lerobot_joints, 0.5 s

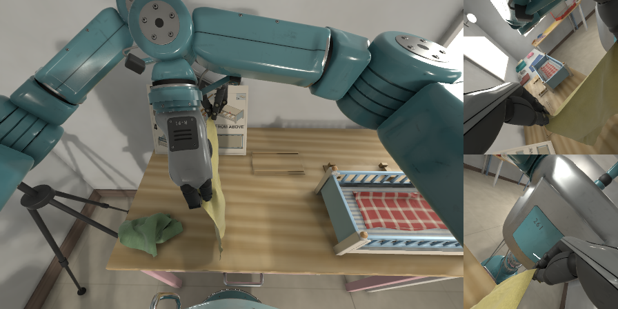R joints 102 -3 -82 86 134 -101 -92, 277 47 1152, 0 0 -100, -99 -14 0, 0, tips 16 42 125, 21 51 126, 6 46 125. L joints 84 23 -57 82 96 -86 -32, 495 47 1153, 0 0 -100, -1 100 0, 0, tips 15 -45 125, 22 -51 126, 5 -47 126. Torso joints 365. Base. Head 0 49. Camera 127 0 1419, 66 0 -75, 0 -100 0
{"right_j1.pos": 101.8, "right_j2.pos": -2.6, "right_j3.pos": -82.1, "right_j4.pos": 85.8, "right_j5.pos": 133.9, "right_j6.pos": -101.4, "right_j7.pos": -91.9, "right_grip.pos": 0, "right_thumb_x.pos": 16.3, "right_thumb_y.pos": 42.3, "right_thumb_z.pos": 124.9, "right_index_x.pos": 21.5, "right_index_y.pos": 50.7, "right_index_z.pos": 125.8, "right_middle_x.pos": 5.5, "right_middle_y.pos": 45.8, "right_middle_z.pos": 124.8, "left_j1.pos": 84.2, "left_j2.pos": 23.0, "left_j3.pos": -56.5, "left_j4.pos": 82.5, "left_j5.pos": 96.1, "left_j6.pos": -86.0, "left_j7.pos": -32.2, "left_grip.pos": 0, "left_thumb_x.pos": 14.5, "left_thumb_y.pos": -45.0, "left_thumb_z.pos": 124.9, "left_index_x.pos": 21.9, "left_index_y.pos": -51.2, "left_index_z.pos": 126.0, "left_middle_x.pos": 4.6, "left_middle_y.pos": -47.3, "left_middle_z.pos": 125.8, "t1.pos": 365.3, "forward.pos": 0.0, "left.pos": 0.0, "turn_left.pos": 0.0, "pan.pos": 0.0, "tilt.pos": 48.6}

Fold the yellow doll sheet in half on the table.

{"right_j1.pos": 101.8, "right_j2.pos": -2.6, "right_j3.pos": -82.1, "right_j4.pos": 85.8, "right_j5.pos": 133.9, "right_j6.pos": -101.5, "right_j7.pos": -92.0, "right_grip.pos": 1, "right_thumb_x.pos": 18.4, "right_thumb_y.pos": 72.4, "right_thumb_z.pos": 109.6, "right_index_x.pos": 18.8, "right_index_y.pos": 29.7, "right_index_z.pos": 115.8, "right_middle_x.pos": 4.9, "right_middle_y.pos": 36.7, "right_middle_z.pos": 119.5, "left_j1.pos": 84.3, "left_j2.pos": 22.9, "left_j3.pos": -56.5, "left_j4.pos": 82.4, "left_j5.pos": 96.0, "left_j6.pos": -86.0, "left_j7.pos": -32.2, "left_grip.pos": 0, "left_thumb_x.pos": 20.3, "left_thumb_y.pos": -83.7, "left_thumb_z.pos": 104.3, "left_index_x.pos": 17.9, "left_index_y.pos": -24.0, "left_index_z.pos": 111.6, "left_middle_x.pos": 5.8, "left_middle_y.pos": -34.4, "left_middle_z.pos": 117.3, "t1.pos": 365.3, "forward.pos": 0.0, "left.pos": 0.0, "turn_left.pos": 0.0, "pan.pos": -0.1, "tilt.pos": 48.6}
